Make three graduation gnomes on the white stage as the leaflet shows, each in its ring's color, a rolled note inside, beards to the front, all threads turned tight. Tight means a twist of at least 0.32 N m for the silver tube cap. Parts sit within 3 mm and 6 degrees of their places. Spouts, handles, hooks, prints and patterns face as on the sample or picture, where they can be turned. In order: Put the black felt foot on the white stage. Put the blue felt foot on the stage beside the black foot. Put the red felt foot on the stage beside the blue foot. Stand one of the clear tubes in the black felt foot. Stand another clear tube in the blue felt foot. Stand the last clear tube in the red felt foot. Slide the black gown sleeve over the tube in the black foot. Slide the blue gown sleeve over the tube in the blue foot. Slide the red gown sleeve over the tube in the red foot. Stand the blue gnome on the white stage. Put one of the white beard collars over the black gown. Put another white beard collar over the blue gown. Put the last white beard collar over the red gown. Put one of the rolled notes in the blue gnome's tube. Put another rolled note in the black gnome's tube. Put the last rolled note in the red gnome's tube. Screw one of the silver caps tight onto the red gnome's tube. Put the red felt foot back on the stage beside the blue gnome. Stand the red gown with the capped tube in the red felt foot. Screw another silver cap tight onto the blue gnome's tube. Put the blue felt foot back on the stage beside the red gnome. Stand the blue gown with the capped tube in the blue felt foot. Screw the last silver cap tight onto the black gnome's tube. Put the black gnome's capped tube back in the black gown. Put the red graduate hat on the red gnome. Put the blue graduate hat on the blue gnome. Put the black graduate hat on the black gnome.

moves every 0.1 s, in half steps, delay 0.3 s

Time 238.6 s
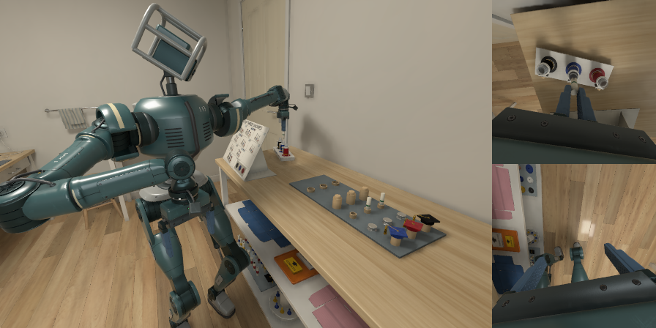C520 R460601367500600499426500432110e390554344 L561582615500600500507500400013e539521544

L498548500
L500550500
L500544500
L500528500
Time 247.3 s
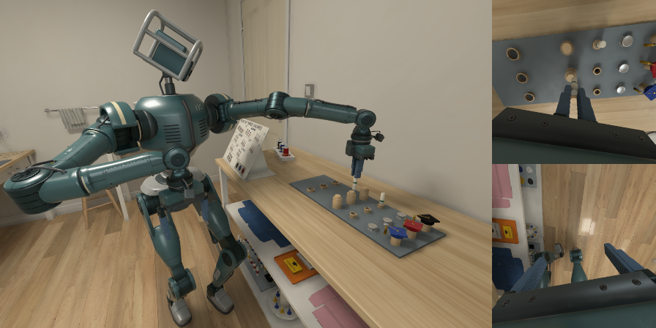C520 R452601386500600499426500432110e382554363 L600593446499600500506500400013e529525465

hold
hold
hold
hold
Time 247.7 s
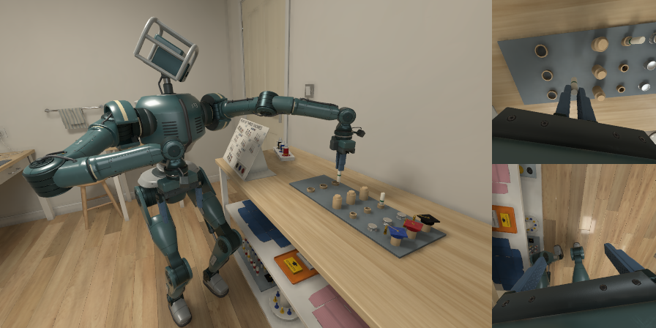C520 R445600403500600499426499432110e375554379 L593592463500600500506500400013e522525482

hold
hold
hold
L499478510
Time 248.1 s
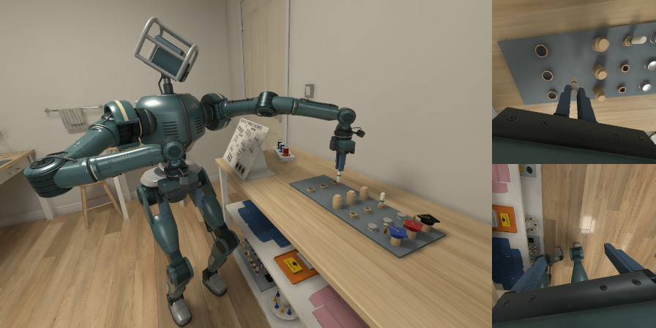C520 R445601402500600499426500432110e375554379 L593593462500600500506500400013e522525481

L495458526
L488452561
L479462596e474436495
L476474618e479436505
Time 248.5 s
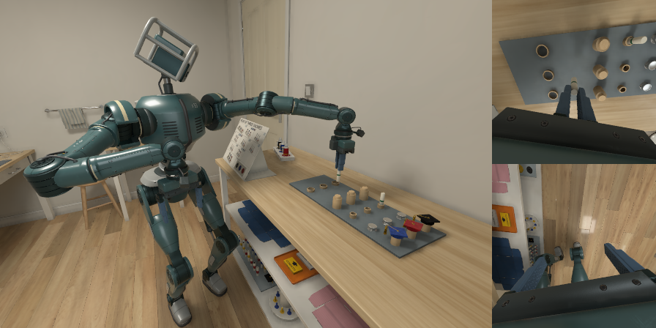C520 R445601403500600499426500432110e375554379 L593591463499600500506500400013e522524481

L473486626e488446513
L475492630e497456520
L475494630e505462527
L475494628e510466534
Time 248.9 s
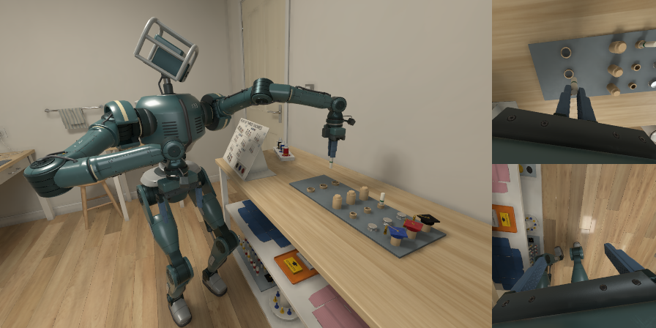C520 R445601403500600499426500432110e375554380 L589583481500600500506500400013e517512481

L475492630e515468542
L475492628e518472547
L475494628e521474553
L473494628e524478560
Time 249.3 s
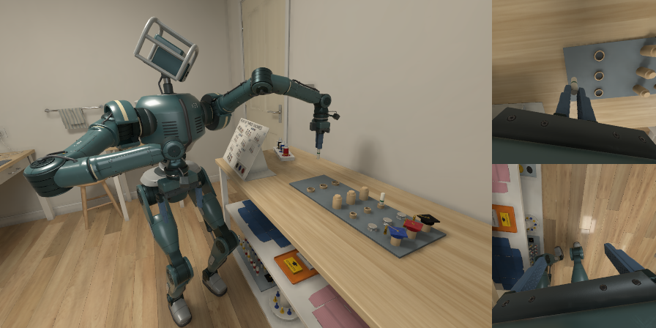C520 R445601403500600499426500432110e375554380 L584581509500600500506500400013e517503486

L475494628e526482564
L475494628e525484570
L475494628e524488576
L475494630e524492580
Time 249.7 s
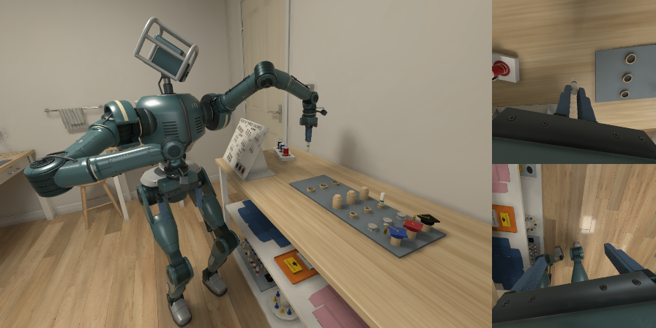C520 R445601403500600499426500432110e375554380 L579580536500600500506500400013e522497498

L475492628e521496584
L475494628e517500587
L475494628e514506591
L475494628e512512592
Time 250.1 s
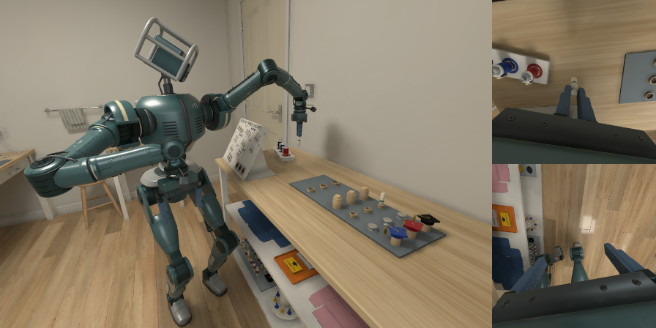C520 R445601403500600499426500432110e375554380 L574578564500600500506500400013e527494514

L475494628e507516596
L477494628e503522597
L477494628e497530598
L475494626e493538600
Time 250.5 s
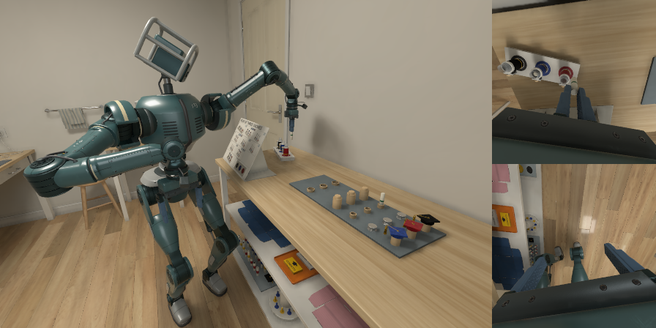C520 R445601403500600499426500432110e375554380 L568577592500600500506500400013e530495534

L476496622e487544599
L480504602e486546587
L485514579e485544571
L492522545
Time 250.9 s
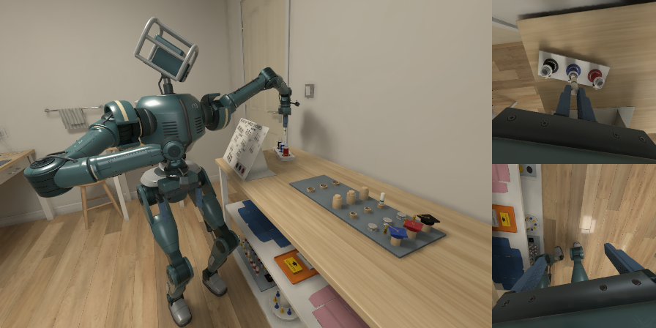C520 R445601403500600499426500432110e375554380 L563575619499600500506500400013e529501555

L497526520
L499518506
hold
hold
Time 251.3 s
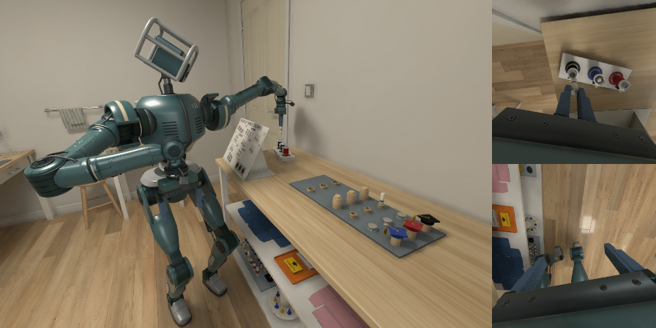C520 R445601403500600499426500432110e375554380 L560578636499600500507500400013e526510571

hold
hold
L498512498
L497522496
L499526496
